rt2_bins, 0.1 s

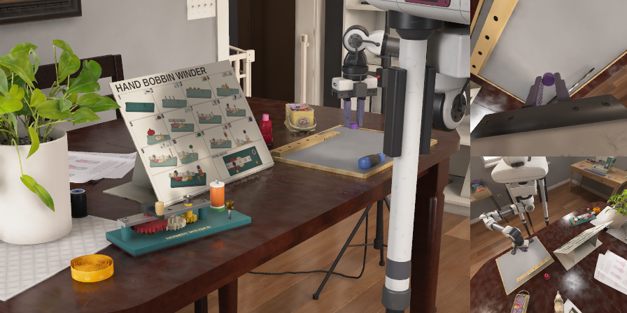R 649 -36 95, 2 -1 -100, -9 -100 1, 23. Base. Camera -1139 999 583, 90 -35 -27, -37 -93 -1

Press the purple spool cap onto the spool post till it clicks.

0 118 143 131 128 129 133 255 128 128 128
